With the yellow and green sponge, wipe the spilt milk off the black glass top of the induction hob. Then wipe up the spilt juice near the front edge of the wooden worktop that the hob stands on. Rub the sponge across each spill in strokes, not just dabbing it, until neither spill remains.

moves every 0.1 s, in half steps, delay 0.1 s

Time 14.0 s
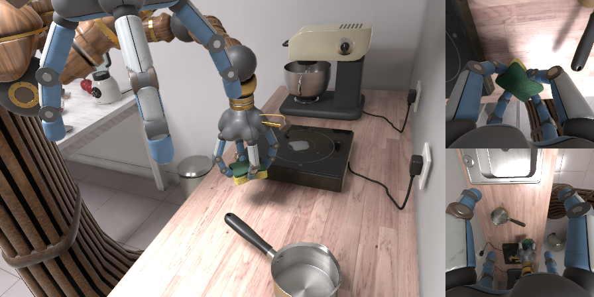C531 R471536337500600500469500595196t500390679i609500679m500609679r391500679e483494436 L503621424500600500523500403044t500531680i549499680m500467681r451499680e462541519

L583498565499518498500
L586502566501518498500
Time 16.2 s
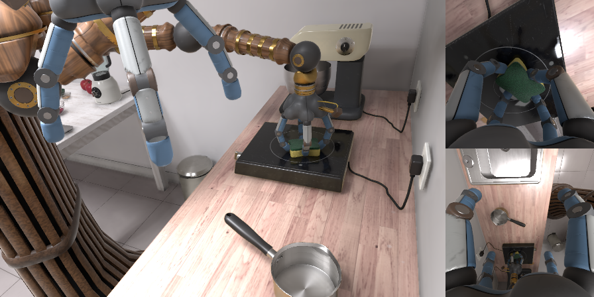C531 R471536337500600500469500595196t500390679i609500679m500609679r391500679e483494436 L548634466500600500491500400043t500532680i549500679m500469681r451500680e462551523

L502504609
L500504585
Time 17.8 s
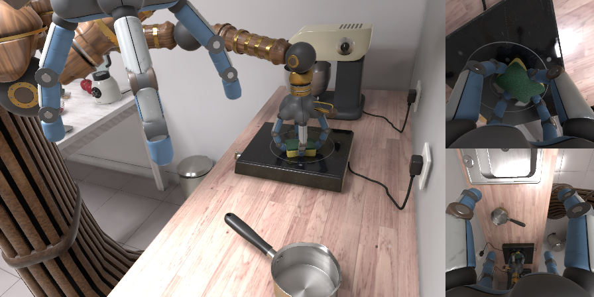C531 R471536337500600500469500595196t500390679i609500679m500609679r391500679e483494436 L545634463500600500491500400043t500531680i549500679m500468680r451500680e462550527

L502504609
L500504587
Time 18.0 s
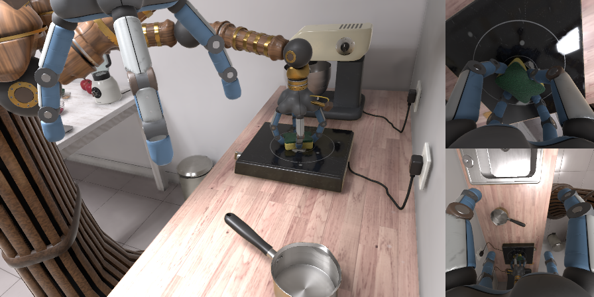C531 R471536337500600500469500595196t500390679i609500679m500609679r391500679e483494436 L545634478501600500491500400043t500531680i549500679m500468680r451500680e461550537

L498504556
L493504512
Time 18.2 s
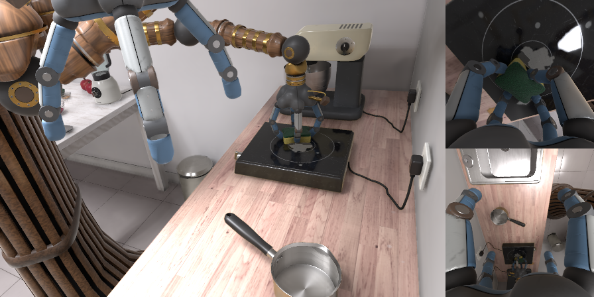C531 R471536338500600500469500595196t500390679i609500679m500609679r391500679e483494436 L546634486500600499492499400043t500531680i549500679m500469680r451500680e460550544

L489504474
L487504435
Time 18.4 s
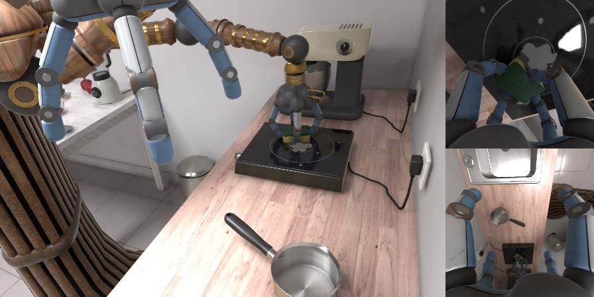C531 R471536337500600500469500595196t500390679i609500679m500609679r391500679e483494436 L546634486500600500492500400043t500531680i549500679m500468680r452500680e460549546

L485504405
L481504391
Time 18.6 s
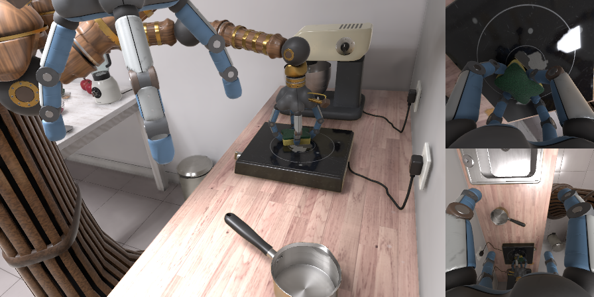C531 R471536338500600500469500595196t500390679i609500679m500609679r391500679e483494436 L545634478500600500492500400043t500531680i549499679m500468681r452498680e460549542

R498498501 L482504395
L484504417
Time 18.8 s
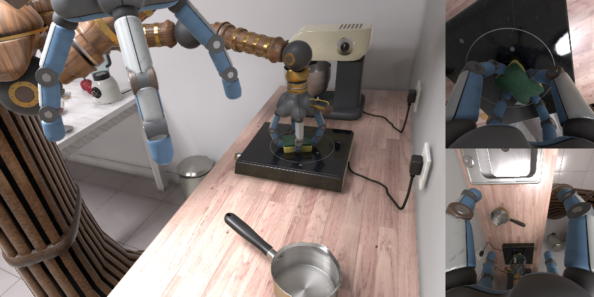C531 R471536337500600500469500595196t500390679i609500679m500609679r391500679e483494436 L543634466500600500492500400043t500531680i549499679m500468681r452498680e462550533

L486504448
L490504492
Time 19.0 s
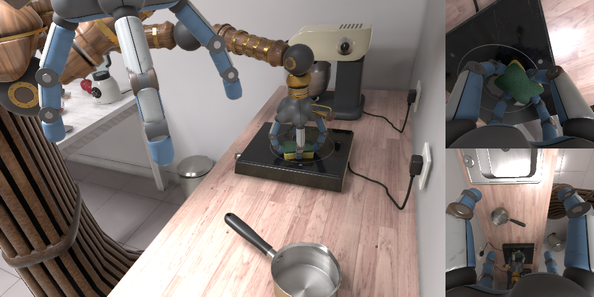C531 R471536337500600500469500595196t500390679i609500679m500609679r391500679e483494436 L542634460500600501492501400043t500531680i549499679m500468681r452498680e462550526

R495498503 L494504533
L498504571
